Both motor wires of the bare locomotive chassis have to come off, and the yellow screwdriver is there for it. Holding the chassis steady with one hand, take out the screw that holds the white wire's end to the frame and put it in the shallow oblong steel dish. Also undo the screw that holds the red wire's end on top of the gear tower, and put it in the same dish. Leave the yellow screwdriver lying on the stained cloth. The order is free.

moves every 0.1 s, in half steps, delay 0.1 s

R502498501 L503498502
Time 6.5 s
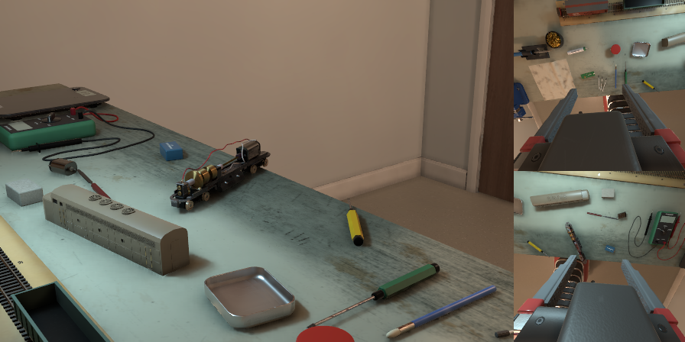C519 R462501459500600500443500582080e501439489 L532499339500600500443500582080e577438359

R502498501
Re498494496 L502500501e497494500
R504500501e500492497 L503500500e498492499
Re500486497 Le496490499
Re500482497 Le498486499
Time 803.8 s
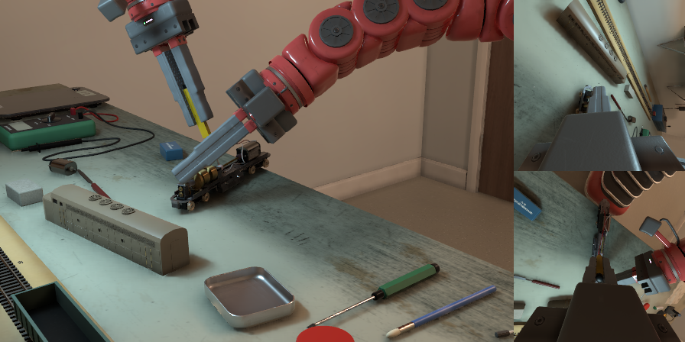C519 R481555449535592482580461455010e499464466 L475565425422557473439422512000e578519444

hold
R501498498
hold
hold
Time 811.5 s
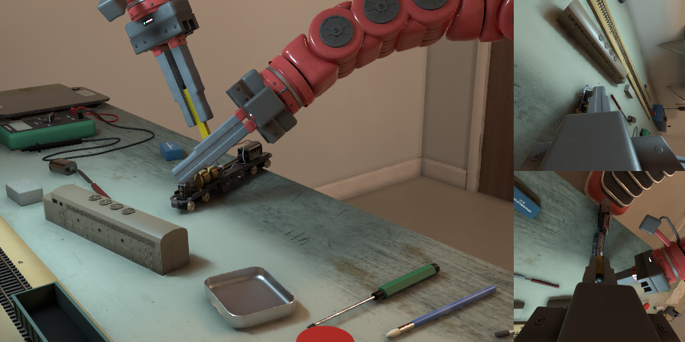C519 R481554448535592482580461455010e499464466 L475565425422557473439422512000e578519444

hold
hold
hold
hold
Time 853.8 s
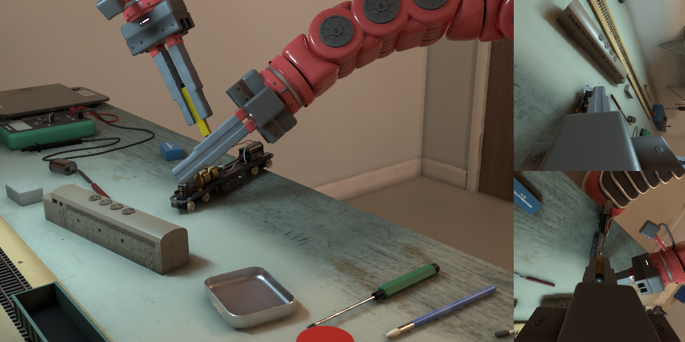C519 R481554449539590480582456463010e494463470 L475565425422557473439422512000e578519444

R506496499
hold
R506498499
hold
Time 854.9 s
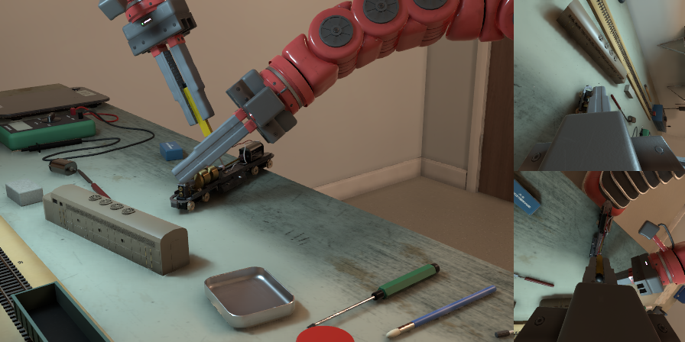C519 R482554449539590480582456463010e494462470 L475565425422557473439422512000e578519444

hold
R503496500
hold
hold
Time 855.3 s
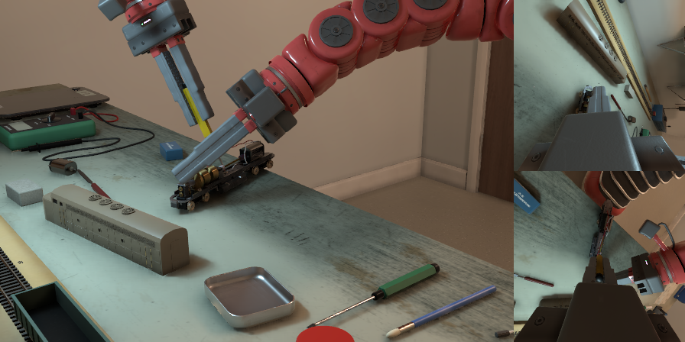C519 R482554449539590480582456463010e494462470 L475565425422557473439422512000e578519444

R503498500
hold
R503500500
hold
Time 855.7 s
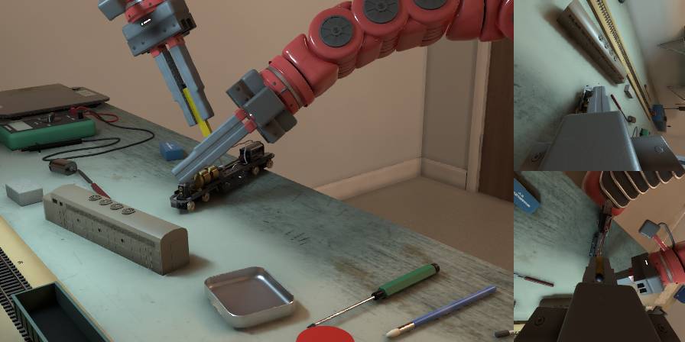C519 R482554448539590480582456463010e494462470 L475565425422557473439422512000e578519444

hold
hold
hold
hold
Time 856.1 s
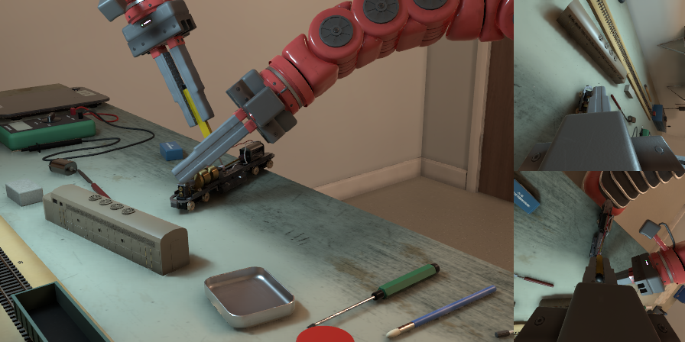C519 R482554448539590480582456463010e494463470 L475565425422557473439422512000e578519444

hold
hold
hold
R502498501
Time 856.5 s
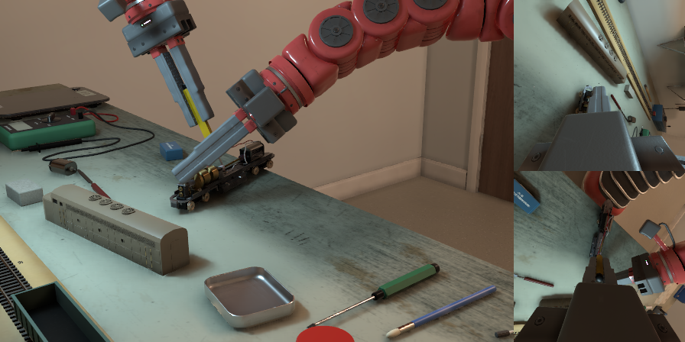C519 R482554448539590480582456463010e494463470 L475565425422557473439422512000e578519444

hold
hold
hold
hold
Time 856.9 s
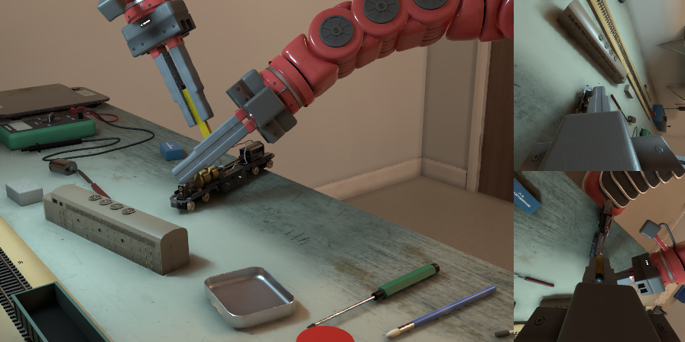C519 R482554449539590480582456463010e494463470 L475565425422557473439422512000e578519444

R503500500
hold
hold
hold
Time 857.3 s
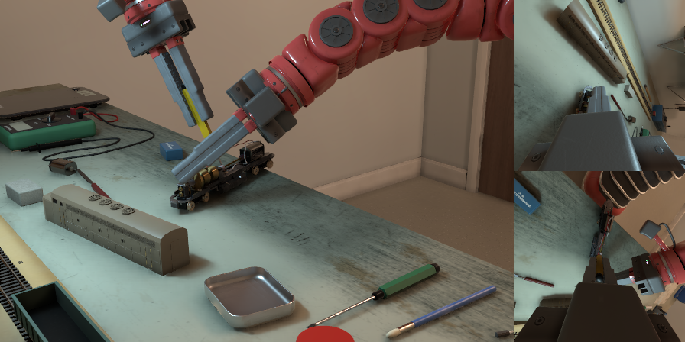C519 R482554449539590480582456463010e494463470 L475565425422557473439422512000e578519444

hold
hold
hold
R504500498498490503500
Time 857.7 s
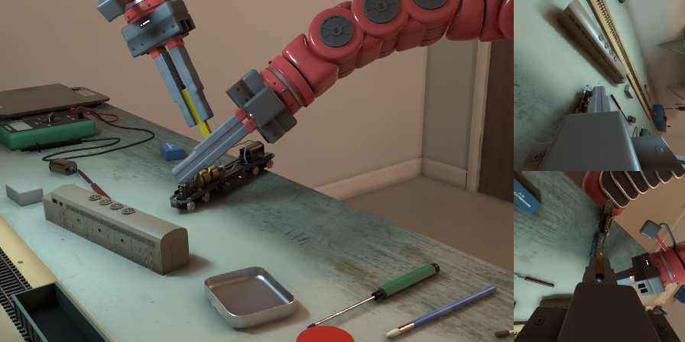C519 R482554449539590480582456463010e494463470 L475565425422557473439422512000e578519444

R505498497493478505500
R505498497489470507500
R506500499487470507500
R503500502488478506500
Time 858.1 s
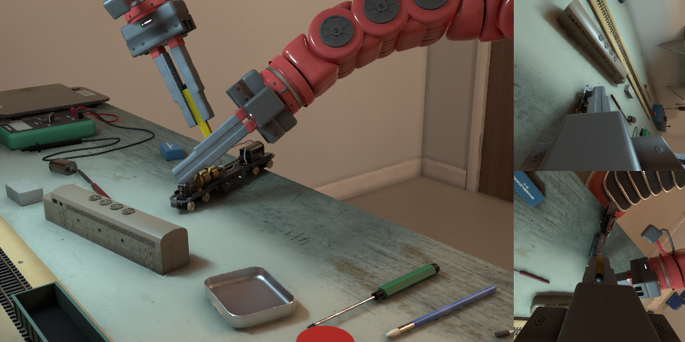C519 R482554448539590481586457474010e494463469 L475565425422557473439422512000e578519444

hold
hold
hold
hold
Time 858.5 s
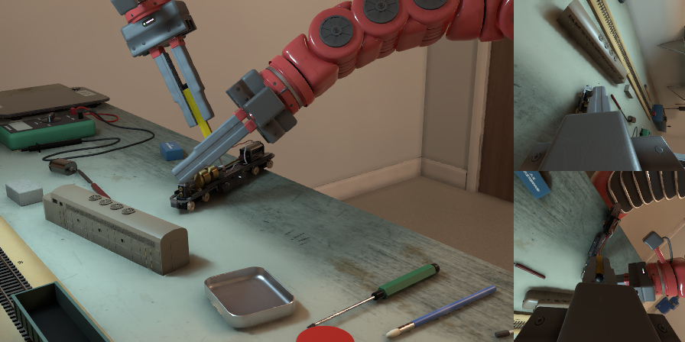C519 R482554449539590479589457482010e494463470 L475565425422557473439422512000e578519444

R503498500498490503500
R502498497493478505500
R502498497489470507500
R503498500487470507500
R504500501488478506500
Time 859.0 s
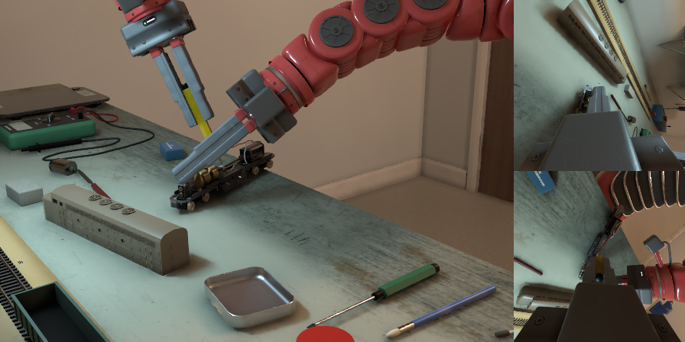C519 R482554448539590481591459492010e494463470 L475565425422557473439422512000e578519444

hold
R503498500
hold
hold
